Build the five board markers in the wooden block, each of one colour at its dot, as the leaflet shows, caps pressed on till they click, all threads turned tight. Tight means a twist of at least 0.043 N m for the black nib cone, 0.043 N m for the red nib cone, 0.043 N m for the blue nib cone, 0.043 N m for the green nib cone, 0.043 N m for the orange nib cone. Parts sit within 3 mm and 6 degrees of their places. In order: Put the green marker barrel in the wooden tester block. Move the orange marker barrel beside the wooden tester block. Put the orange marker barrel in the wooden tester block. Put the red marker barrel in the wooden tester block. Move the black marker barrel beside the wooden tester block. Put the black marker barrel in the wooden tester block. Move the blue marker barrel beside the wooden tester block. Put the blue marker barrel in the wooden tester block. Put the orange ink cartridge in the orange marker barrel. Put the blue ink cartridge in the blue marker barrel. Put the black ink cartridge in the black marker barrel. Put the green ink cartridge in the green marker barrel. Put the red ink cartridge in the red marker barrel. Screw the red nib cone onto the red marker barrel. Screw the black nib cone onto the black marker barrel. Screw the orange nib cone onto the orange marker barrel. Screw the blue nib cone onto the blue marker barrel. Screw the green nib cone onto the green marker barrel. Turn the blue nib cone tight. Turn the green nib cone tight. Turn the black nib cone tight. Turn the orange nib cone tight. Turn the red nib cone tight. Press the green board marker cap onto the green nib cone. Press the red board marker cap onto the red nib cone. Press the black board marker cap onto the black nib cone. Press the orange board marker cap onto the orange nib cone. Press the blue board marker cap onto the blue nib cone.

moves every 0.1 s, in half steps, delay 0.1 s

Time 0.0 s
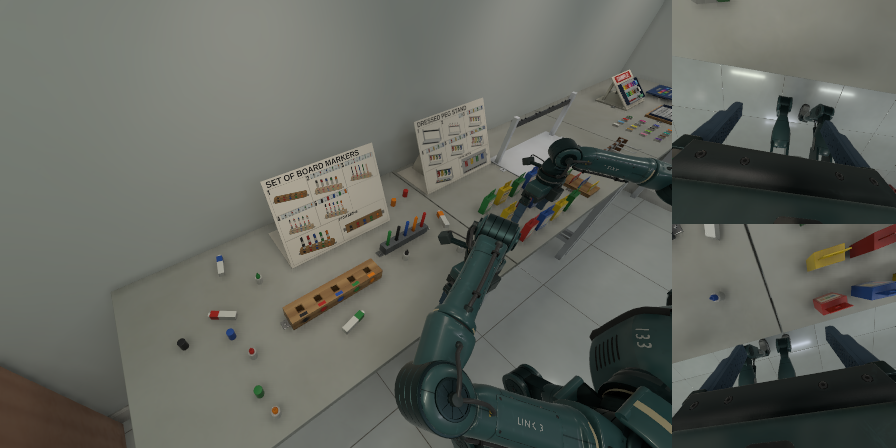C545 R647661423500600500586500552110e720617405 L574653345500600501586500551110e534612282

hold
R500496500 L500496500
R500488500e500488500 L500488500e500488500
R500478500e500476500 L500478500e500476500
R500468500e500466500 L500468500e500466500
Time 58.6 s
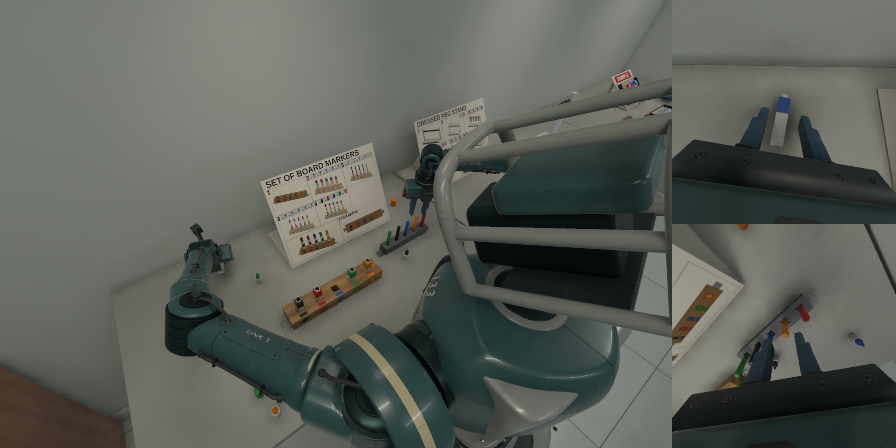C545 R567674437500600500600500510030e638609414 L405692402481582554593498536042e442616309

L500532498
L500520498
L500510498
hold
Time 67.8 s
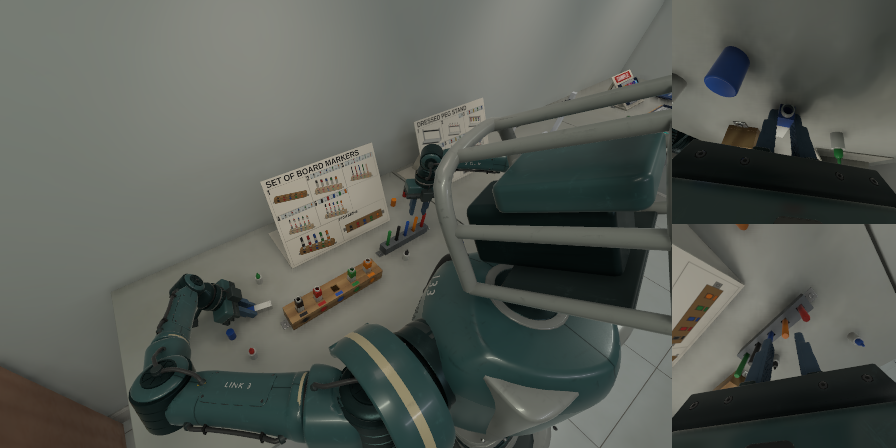C545 R566674438500600500600500510030e638608414 L441698361553582522462500593018e438625285

L516430507516514521500
L531412510528522537500
L550410517536532550500
L565422520538536558500
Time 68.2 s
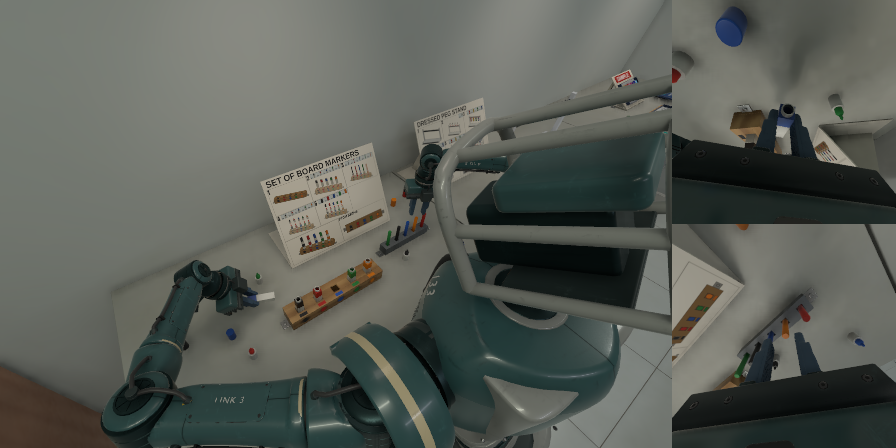C545 R566674438500600500600500510030e638608414 L445683363539587529475479595018e436619276

L576436524535540562500e500468471
L584446524531540565500e499472496
L589454525528540568500
L593462525524538571500
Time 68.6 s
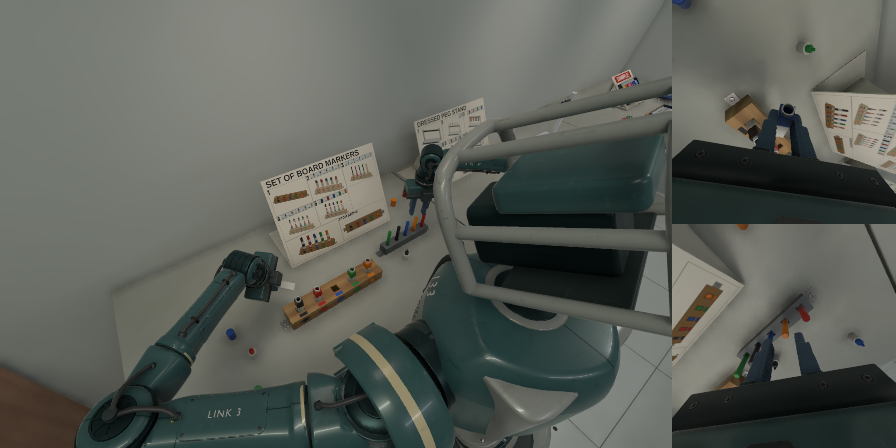C545 R566674438500600500600500510030e638609414 L462670367507589546519454587018e436612270

L593470526518536572500
L597478528515536575500
L595490528511532575500e525502666
Re502502500 L595502526509530576500e551508688
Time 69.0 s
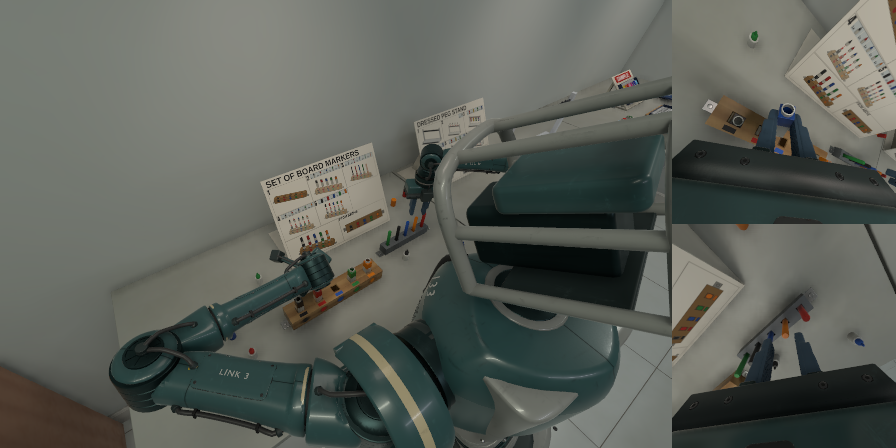C545 R566674438500600500600500510030e638609414 L482665372476577559562465570018e437610288

Re498502500 L584524522505524568500e574522677
L569544517503518556500e584536646
L543548510503510534500
L519538502501504514500
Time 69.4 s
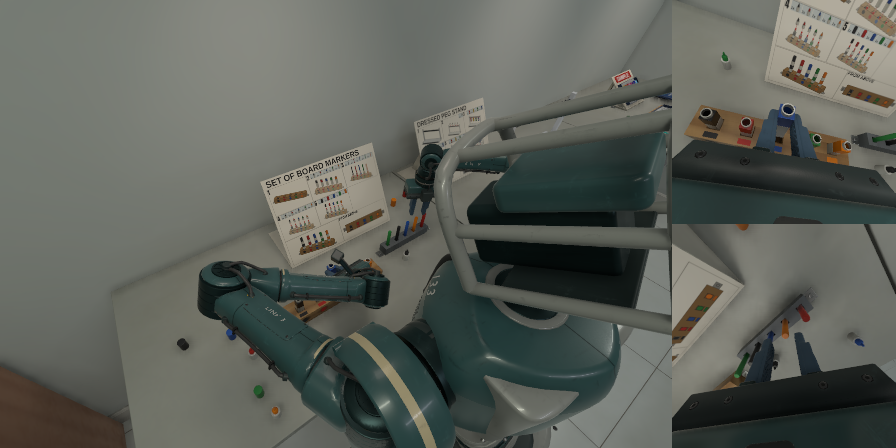C545 R566674438500600500600500510030e638609414 L499671376455558568581496558018e451615324

L502520500
L500508500
hold
hold
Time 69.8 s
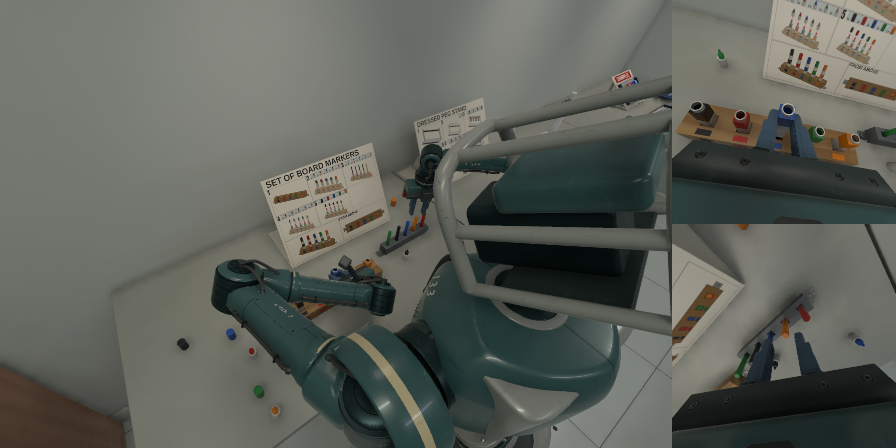C545 R566674437500600500600500510030e638609414 L500675376454557568582498557018e455619328

hold
R502516500 L500506500
R504532499500500500478 L500512500
R504538497 L500518500
R502530500 L500520498
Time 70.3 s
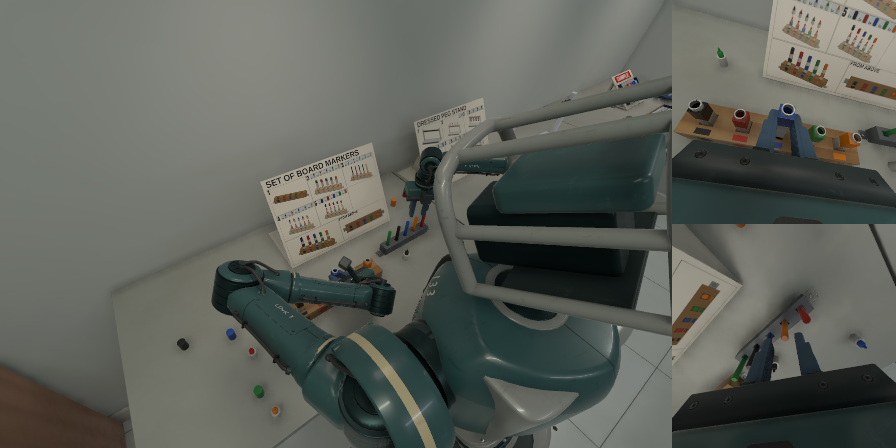C545 R567677437500600500600500510027e638610414 L500676376454557568582498557018e455620328

R500518500 L502522498
L502524500500502500500
L502532500e507512505
R502508500498500500497 L500530500
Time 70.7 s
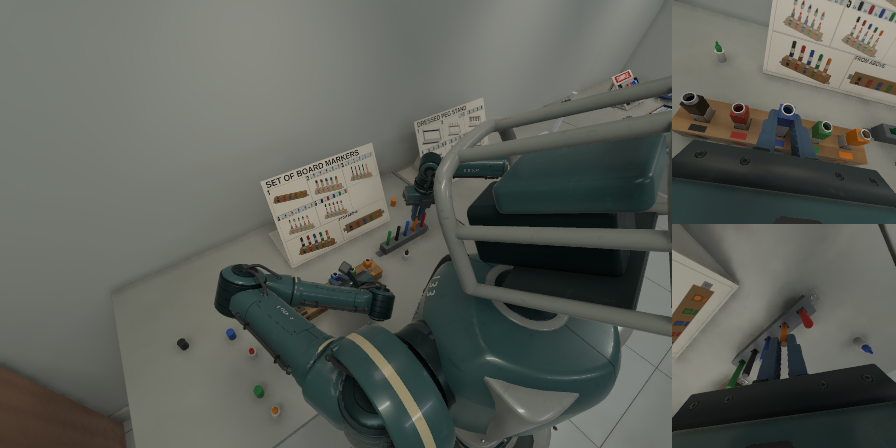C545 R567680437499600500600501510010e638611414 L500681376454556568582498557018e455623328

L500524500
L500516500
hold
L502502500
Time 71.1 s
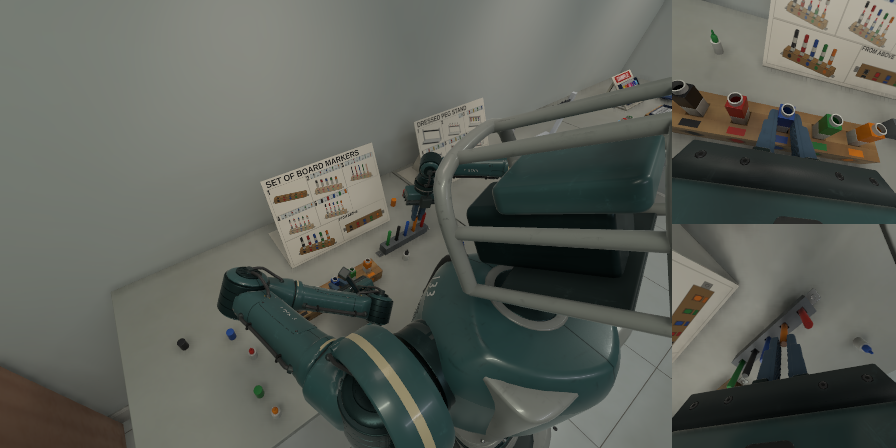C545 R567680437499600500600501510010e638612414 L499686376454557568582498557018e456625329

hold
hold
R502490498 L502500500498500500524
R502470498500498500500e502486500
R498442500500492500500e505474497 L500498500
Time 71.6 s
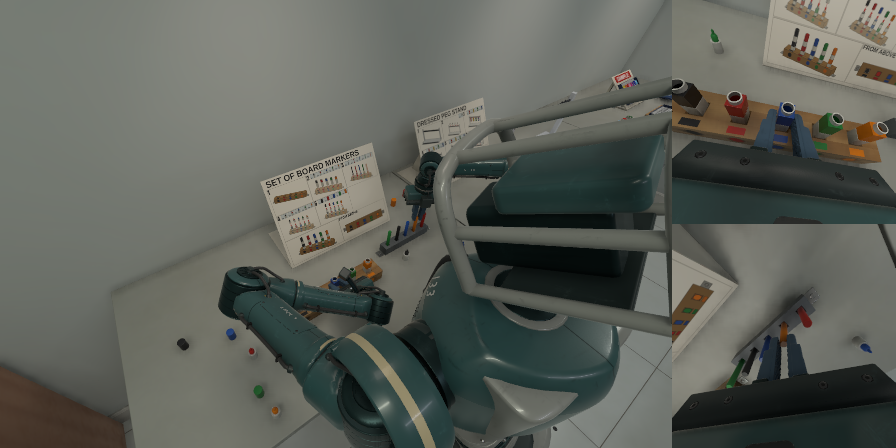C545 R567679437499600500600501510010e638611414 L500686376454557568582499557026e456625329

R497422496500486500500e504468497 L500496498
R489406486500482500500 L504488491
R475394474500482500500 L511474482501498496500
R456400454500480498500 L502456469499490484500e480480480
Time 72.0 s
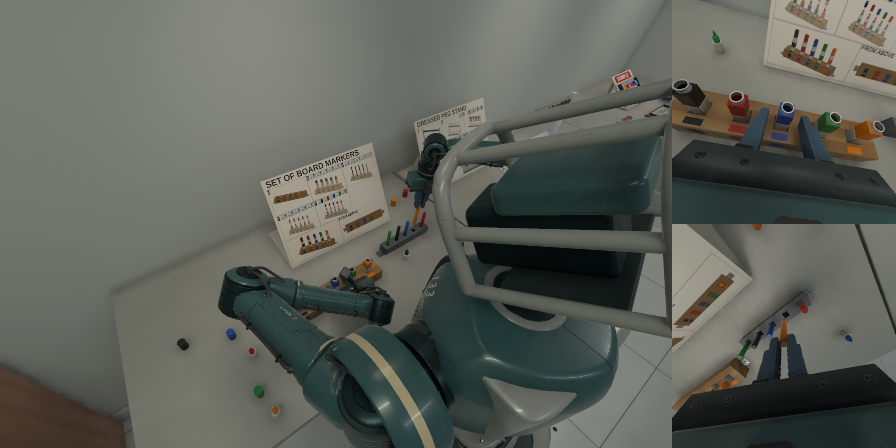C545 R565661435499600500598501520010e639606413 L500684375454557568582499557042e456625329

R441418436500480498500 L486446458495478466500e458470451
R428438425500480500500 L462450450491460445500
R420456416500480500500 L443462448488446429500
R415474413500480500500 L433470448483436426500e434476354
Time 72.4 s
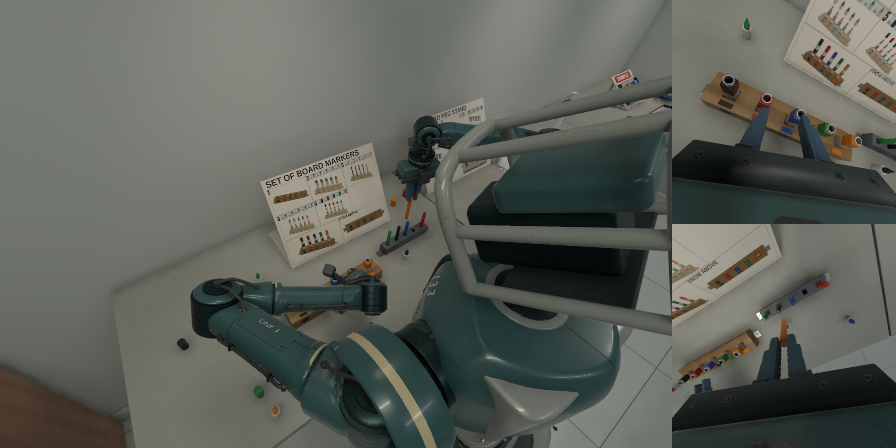C545 R552645422499600500594501534010e630598416 L495674365461574555564479574042e448621318

R415490411500480500500 L431476448480430431500e455474364
R417506410498478500500 L429480449475424436500e475476385
R417520410498478500500 L426484447468422443500
R426540423500482500500 L427488449466424454500
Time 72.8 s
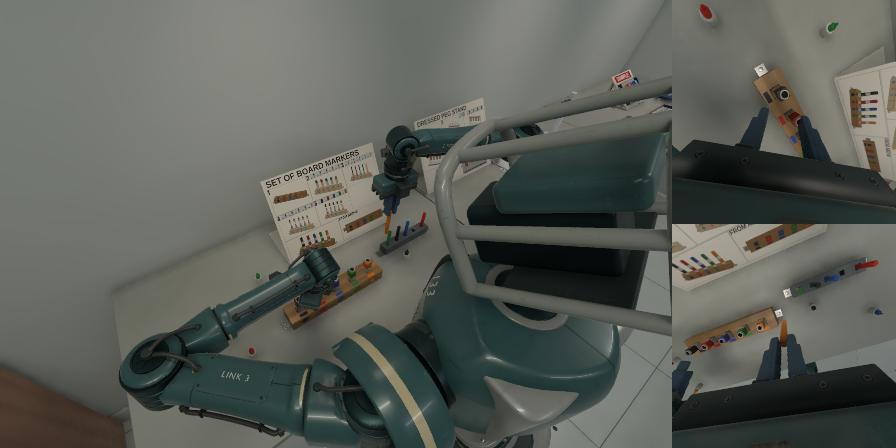C545 R534644402500600500587500549010e611594418 L480668355482595526505475597042e437616289

R439554437500484500500 L431492452466430462500
R464552462498488500500 L451502467475454476500
R485538485498494502500 L469508480488478490500
R498520498500498502500 L488508490495494497500
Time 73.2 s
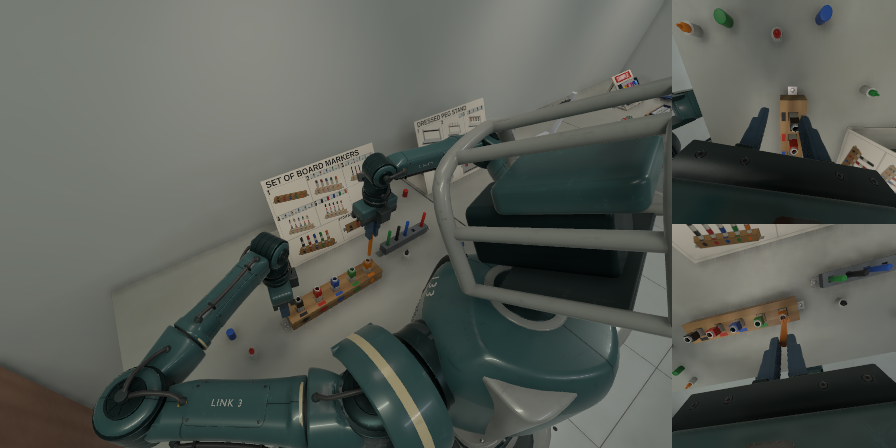C545 R523654391500600499582500557010e595597417 L467668347500600501461499592042e436614277

hold
R500500500
L500500500500500502500
L500500500
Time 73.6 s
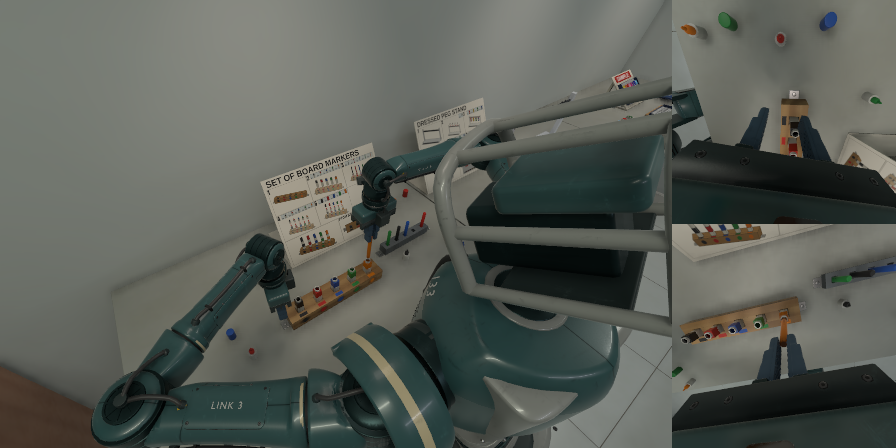C545 R523655391500600500582500558010e594599417 L466668346501600500460500592042e436615276

hold
hold
R500506502498500500500e502494500
R500514502e502504502
R500518502498500500500e500512502
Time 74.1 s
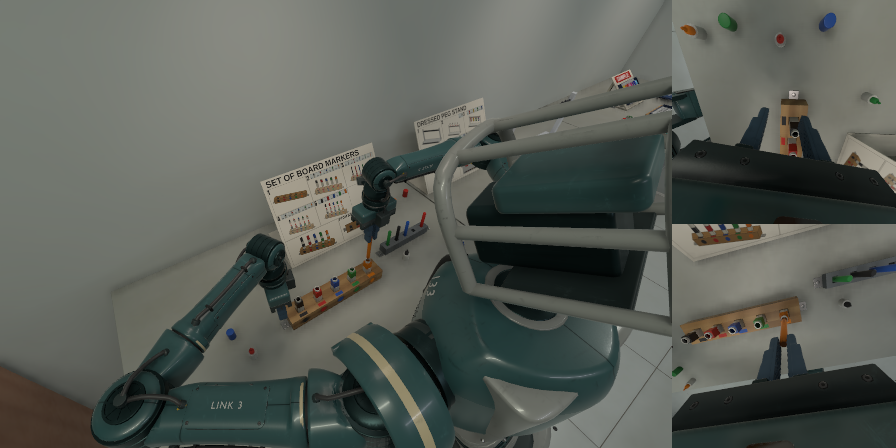C545 R523656391500600499582501558010e595598417 L466668346500600501460500592042e436614276

R500522500e500512502
R500530500
R500540500
R500558500
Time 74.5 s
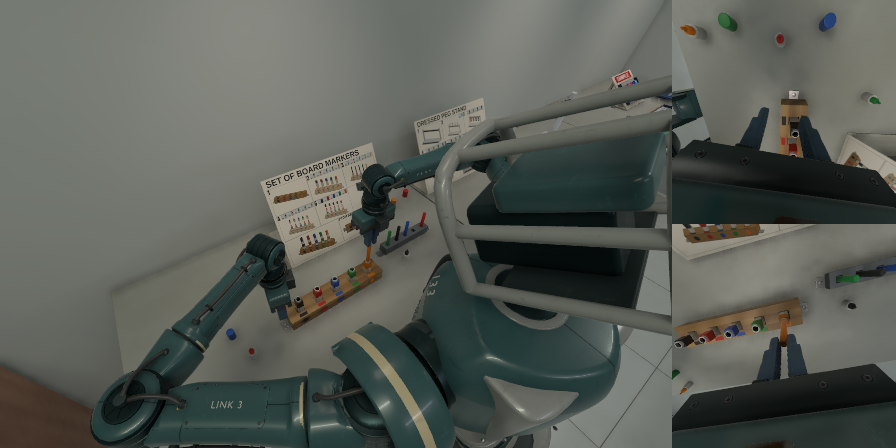C545 R523662391499600498582502558010e595601418 L466668346500600501460500592042e436614276

R500572500
R500568500
R500550500
R500530500
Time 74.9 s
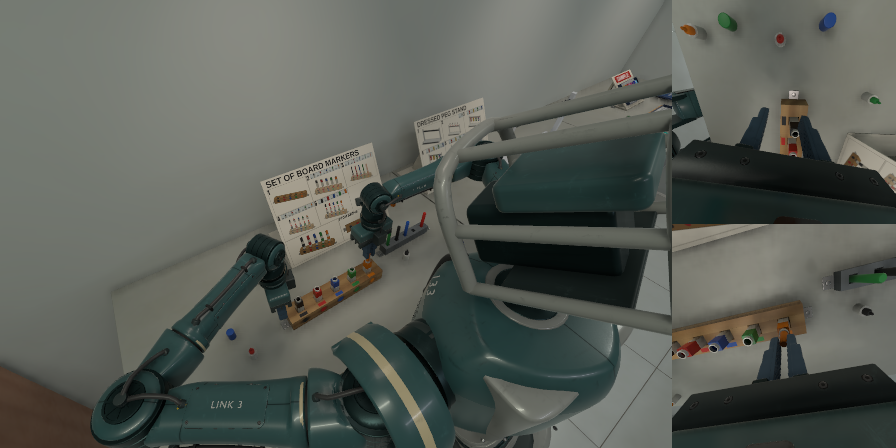C545 R523675391499600498582502558010e594608418 L466668346500600501460500592042e436614276

R500516500
hold
hold
R500502500500500500520
R500500500
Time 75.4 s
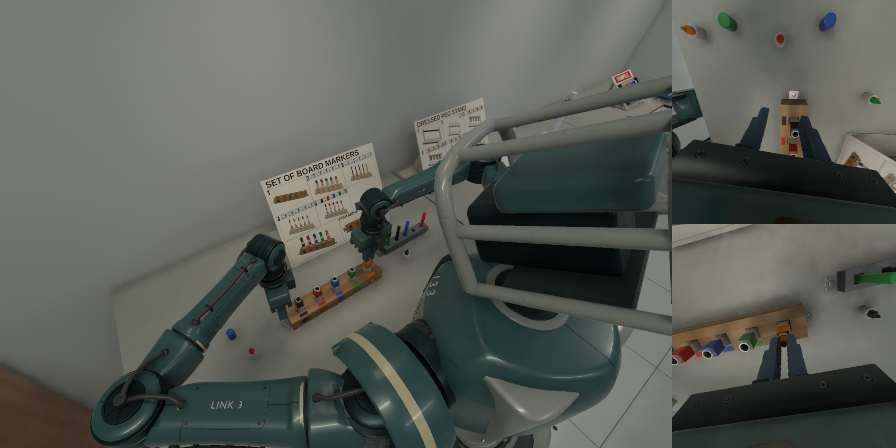C545 R523678391499600498582502558010e594610418 L466668346500600501460500592042e436614276

hold
R500496500
R503482504
R511468512
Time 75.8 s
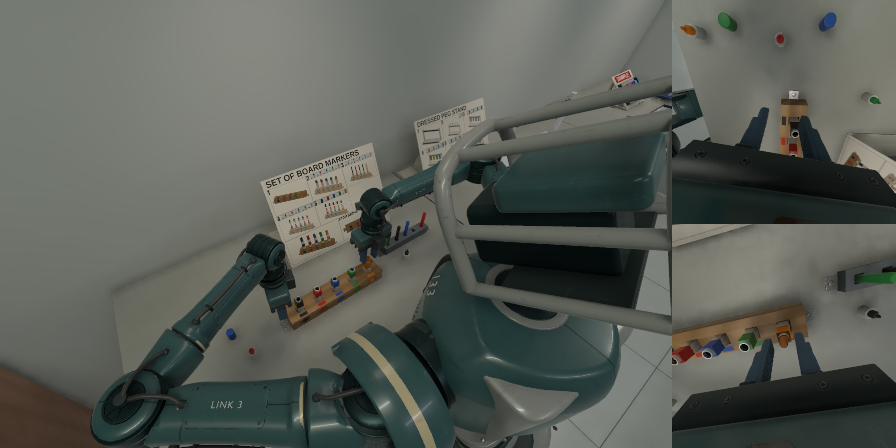C545 R523678391499600498582502558030e594610418 L466668346500600501460500592042e436614276

R534460540
R560464568
R577472589e597480505
R584484595
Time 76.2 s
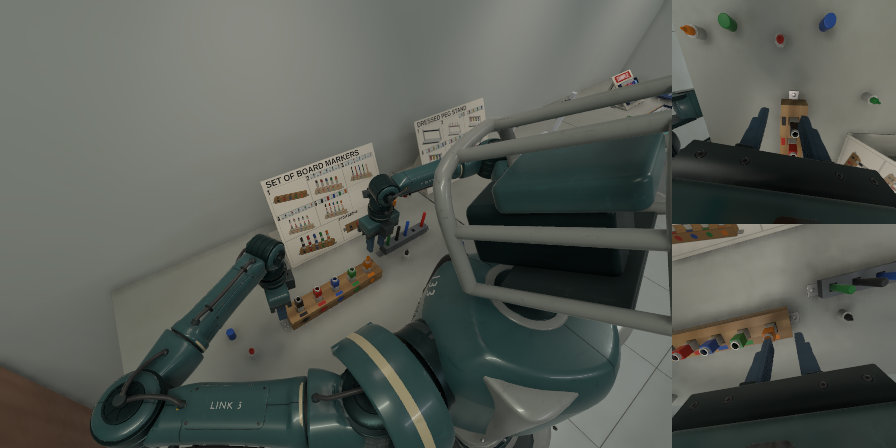C545 R530671399499600499582502558030e603606419 L466668346501600501460500592042e436614276

R584492595
R582498596502500500500
R580508594
R571518582
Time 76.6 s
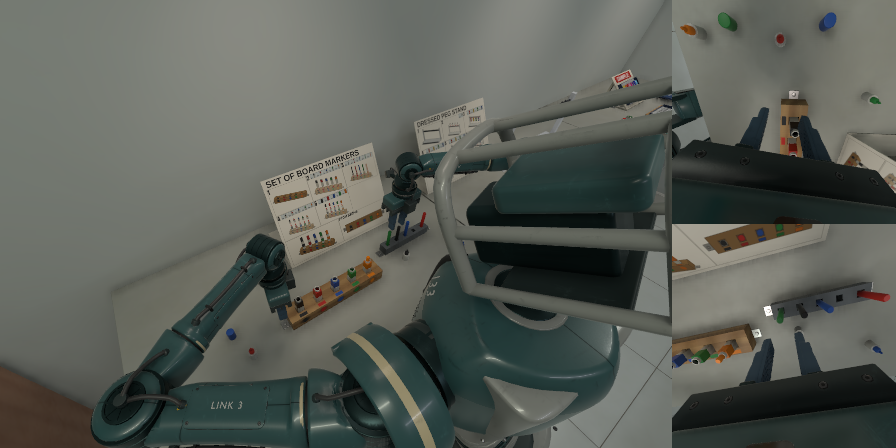C545 R548668420499600499581502558030e624606418 L466668346501600501460500592042e436614276

R547524552
R521524524
R506516509
hold
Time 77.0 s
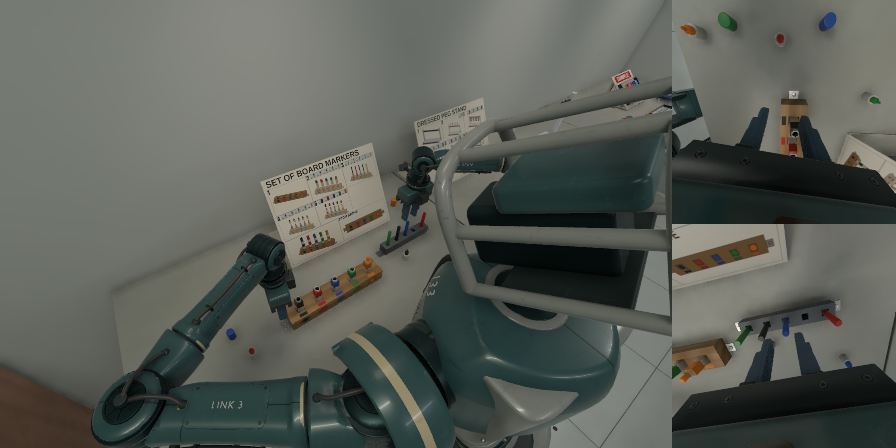C545 R559673432499600499581502558030e633608416 L466668346500600501460500592042e436614276

hold
hold
R502516498502502500500
R503530495502502498478
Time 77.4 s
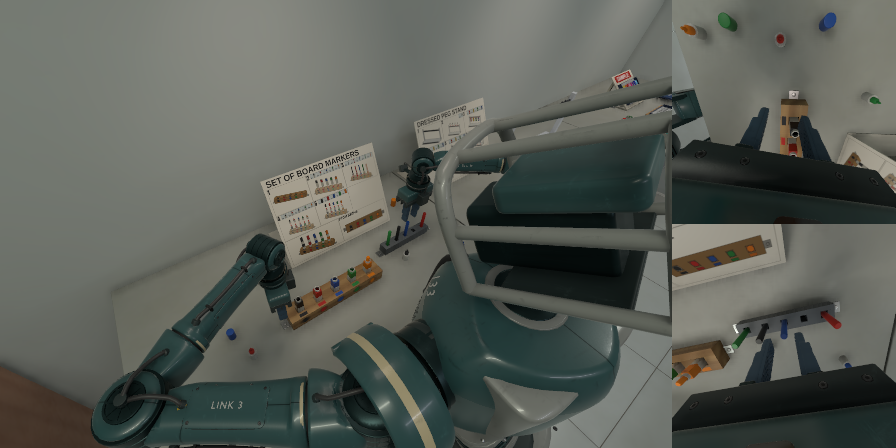C545 R559674432499600500582501558030e633608416 L466668346500600501460500592042e436614276

R504536497
R502532500
R502520500
hold
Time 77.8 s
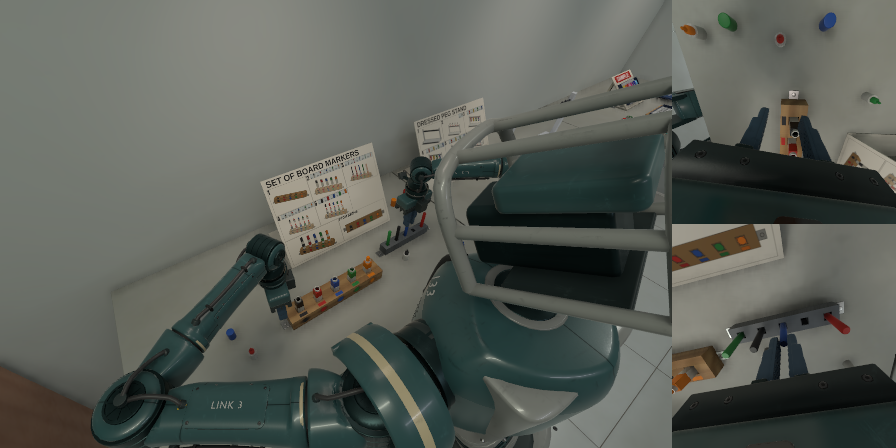C545 R559681431500600500582500557011e632611416 L466668346500600501460500592042e436614276

hold
R502504500500500500497
hold
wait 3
R500488500 L489494494500498500500
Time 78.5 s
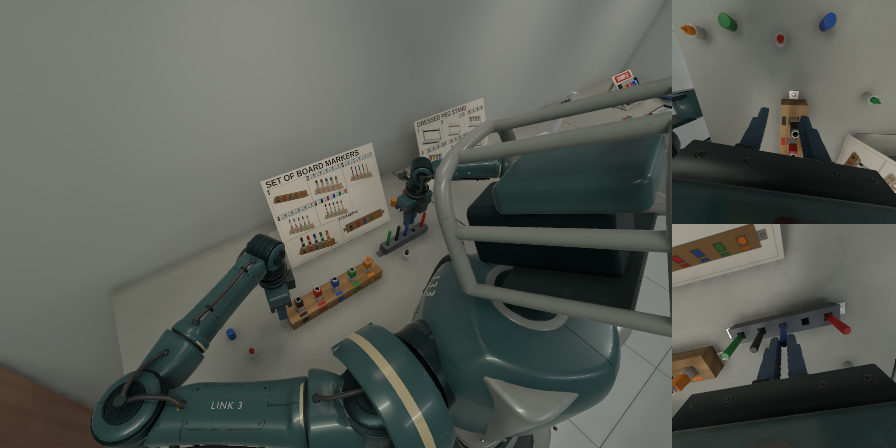C545 R559681431499600500582500557010e632611416 L466668346500600501460500592042e436614276

R500468500 L475490487500494500500
R500438498e507468496 L453492470500482500500
R497418495 L441500461500472500500e506492440
R482402483 L450506465500474500500
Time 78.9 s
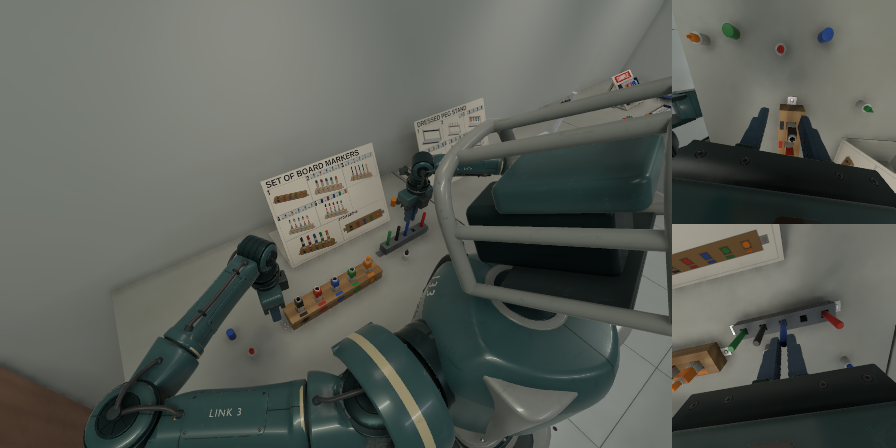C545 R559674431500600500582500557010e633608416 L461667343500600501455500589042e436614271

R463396467 L469510480500484500500
R445408448 L486510491498492500500
R427424431
R417444421
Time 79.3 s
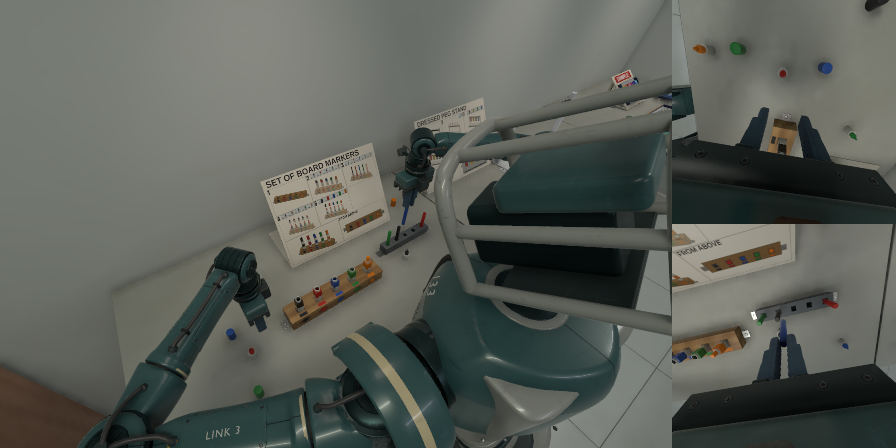C545 R552653425500600501582500557010e628599416 L453668338501600501443500582042e437613264

R412458415
R409474412
R407484412e398476492
R404492409e395478484
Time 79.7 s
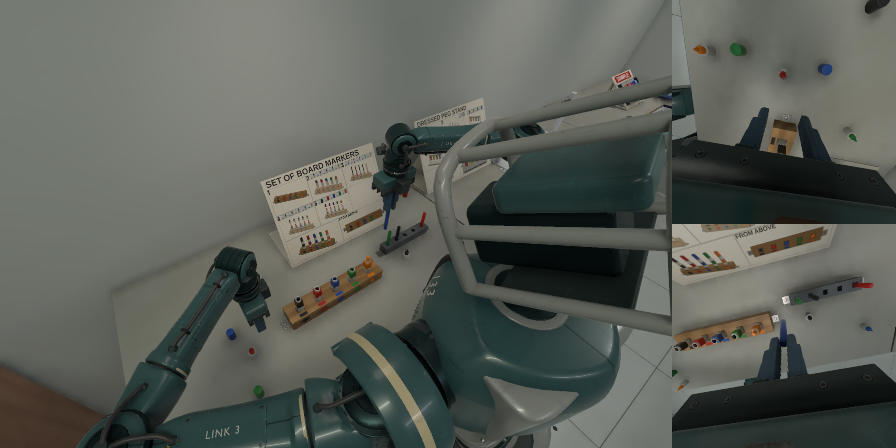C545 R534644407500600500582499557010e609593418 L453668338500600500443500582042e437613264

R405500411500500502500e393486476
R407512410e394494470
R410522414
R417540421
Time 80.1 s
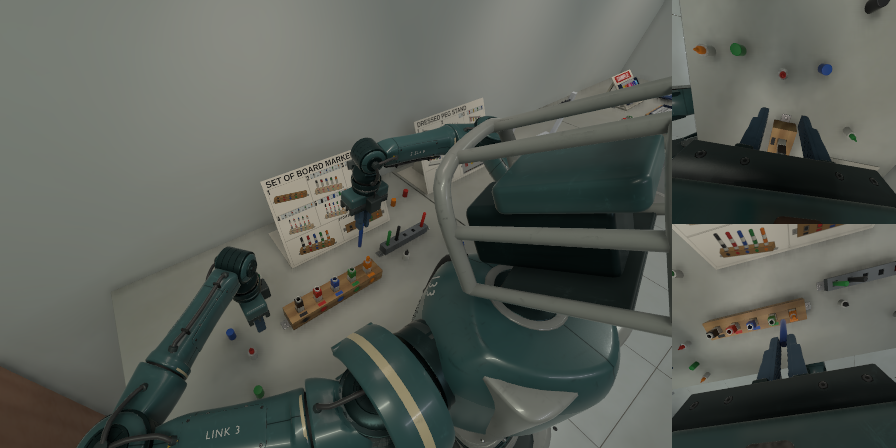C545 R514644388500600501582500557010e585590413 L453668338500600500443500582042e437613264

R430552432
R455548460
R481538485
R496522499498500502500
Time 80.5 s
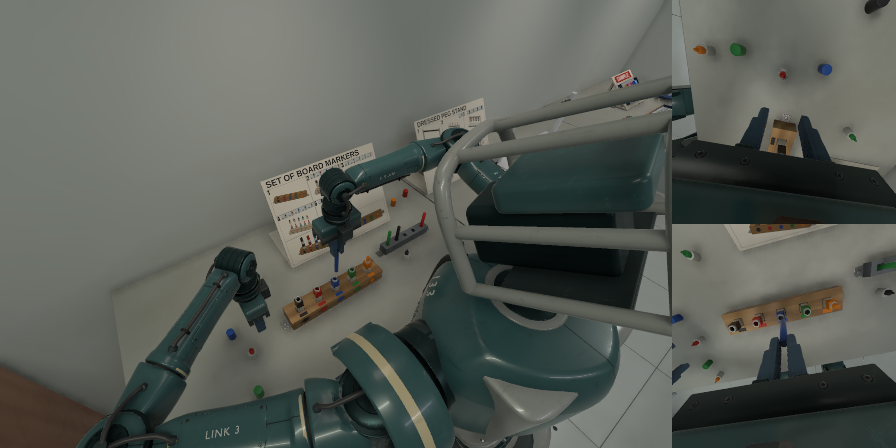C545 R499653374500600500582499557010e568594406 L453668338500600500443500582042e437613264

hold
hold
R500500500
hold
hold
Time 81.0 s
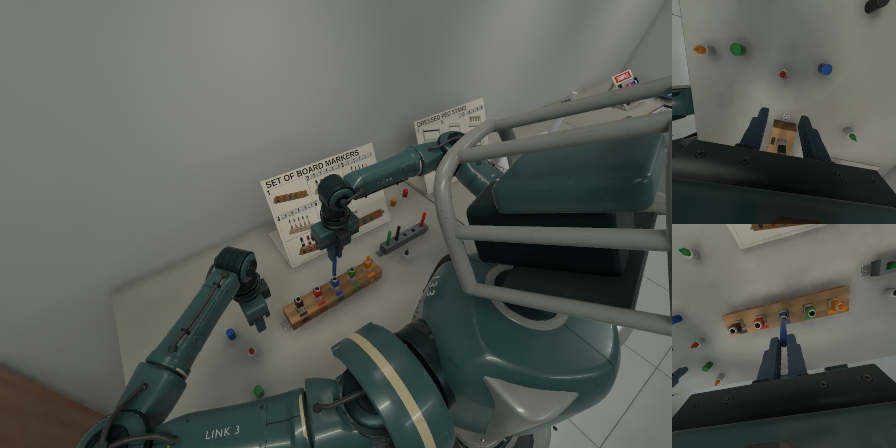C545 R499655374499600500582501557010e568595406 L453668338500600500443500582042e437613264

R502508500500500498500
R502514500
R500518500500500498500
R500522500
R500530500
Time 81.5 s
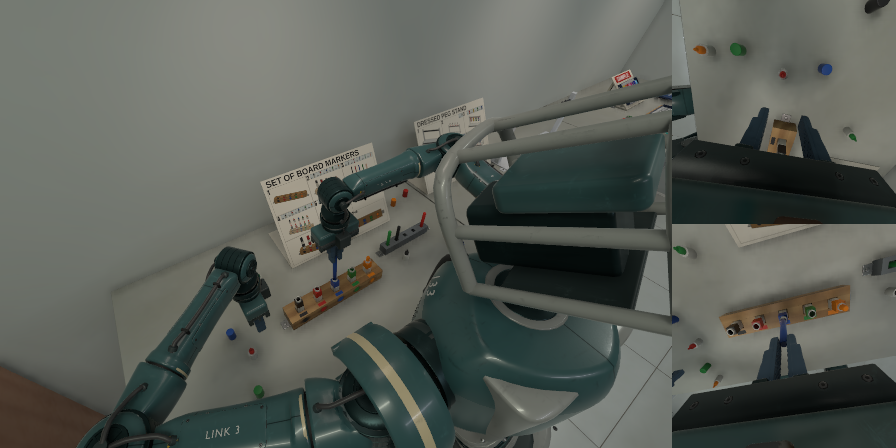C545 R499658374500600500582500557010e567597406 L453668338500600500443500582042e437613264

R500540500
R500558500
R500574498
R500568500
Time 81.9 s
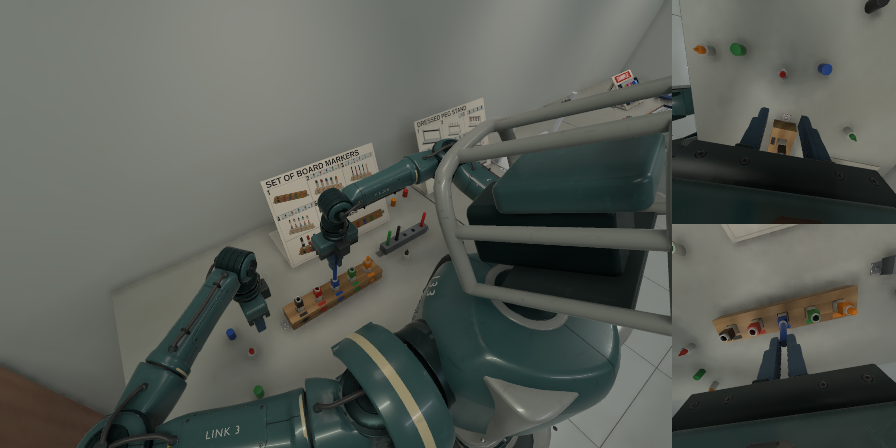C545 R499667374501600499582500557010e566601406 L453668338500600500443500582042e437613264

R500550500
R500530500
R500518500
hold
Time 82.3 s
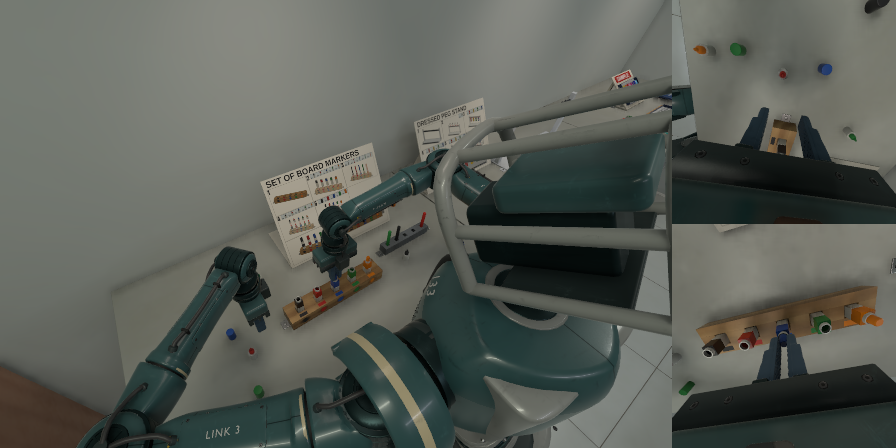C545 R499678373501600499582500557010e565607406 L453668338500600500443500582042e437613264

hold
R500502500500500500520
hold
R500500500
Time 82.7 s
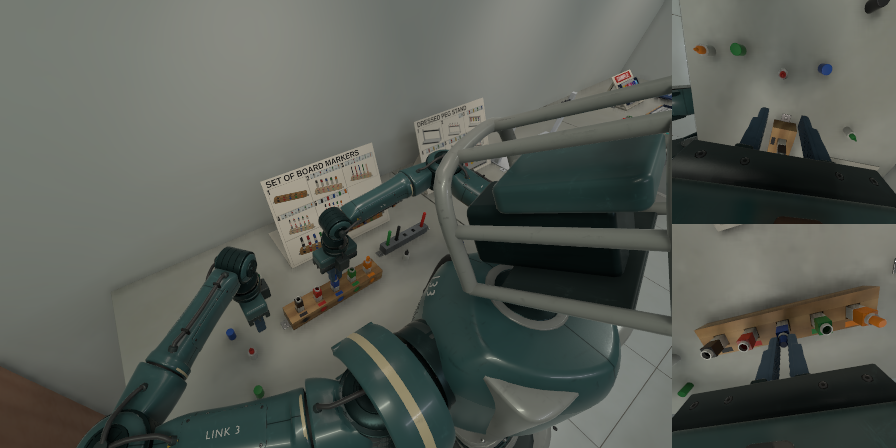C545 R499679373500600499582500557017e565608406 L453668338500600500443500582042e437613264

R500496502
R503484504
R508470509
R531462531502500502500e534468520
